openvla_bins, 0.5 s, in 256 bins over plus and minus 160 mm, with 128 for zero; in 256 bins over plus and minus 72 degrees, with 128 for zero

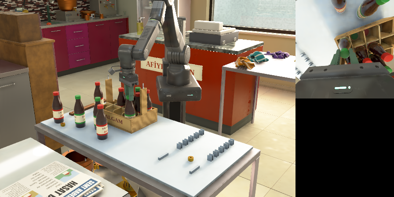R -91 -6 1597, 2 94 34, -55 -28 79, 27. Base. Camera 724, -2 -94 -34

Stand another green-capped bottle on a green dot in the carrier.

128 127 127 128 128 128 101 128 128 128
